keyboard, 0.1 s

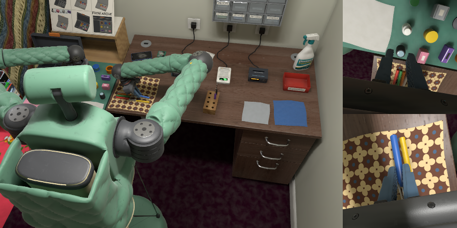R -266 1460 1210, 42 91 -8, -19 0 -98, 11. L -560 1339 1234, 0 100 0, 18 0 98, 23. Base. Camera 1673, -4 81 59, 100 5 0

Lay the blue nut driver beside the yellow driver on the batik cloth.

R> f3 x11
